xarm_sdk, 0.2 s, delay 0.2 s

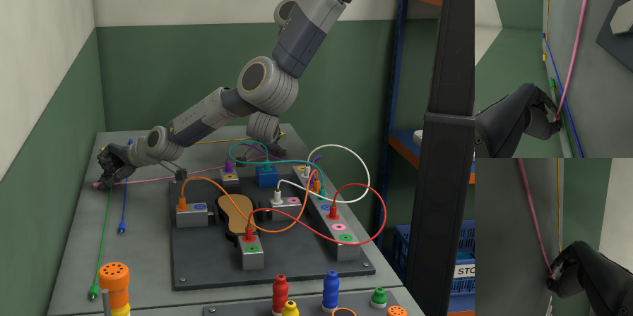R 329 -94 11, -37 -65 -66, 81 -57 11, 7, tips 12 32 124, 16 63 125, 6 44 74, -10 41 66, -21 39 59. L 659 280 12, 63 40 -66, -60 79 -10, 8, tips 12 -30 124, 15 -63 125, 6 -44 74, -10 -40 66, -21 -39 59. Base. Camera -140 1314 593, 36 -85 -38, -92 -39 0
right.set_servo_cartesian([328.6, -93.7, 10.9, 170.9, 48.0, 48.1])
right.set_gripper_position(59)
right.move_thumb(11.5, 31.5, 123.6)
right.move_index(15.6, 62.8, 125.2)
right.move_middle(6.2, 43.7, 74.4)
right.move_ring(-9.8, 40.7, 65.6)
right.move_little(-21.5, 39.1, 59.1)
left.set_servo_cartesian([659.4, 280.1, 12.0, -171.2, 47.9, -136.0])
left.set_gripper_position(70)
left.move_thumb(12.2, -30.4, 124.3)
left.move_index(15.3, -62.9, 125.1)
left.move_middle(6.4, -43.9, 74.4)
left.move_ring(-9.9, -40.4, 66.3)
left.move_little(-21.1, -39.2, 59.3)
base.move(0.0, 0.0, 0.0)

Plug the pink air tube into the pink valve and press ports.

right.set_servo_cartesian([327.8, -94.7, 8.5, 171.0, 47.9, 48.2])
right.set_gripper_position(70)
right.move_thumb(17.0, 31.9, 124.6)
right.move_index(15.6, 61.3, 125.1)
right.move_middle(6.1, 44.1, 74.2)
right.move_ring(-9.8, 40.6, 65.2)
right.move_little(-21.2, 39.1, 58.7)
left.set_servo_cartesian([658.6, 280.8, 6.9, -171.4, 47.7, -136.0])
left.set_gripper_position(60)
left.move_thumb(16.1, -32.9, 123.9)
left.move_index(15.8, -62.6, 125.6)
left.move_middle(5.6, -43.8, 73.9)
left.move_ring(-9.3, -40.4, 65.8)
left.move_little(-21.5, -39.3, 58.9)
base.move(-0.1, -0.1, 0.0)
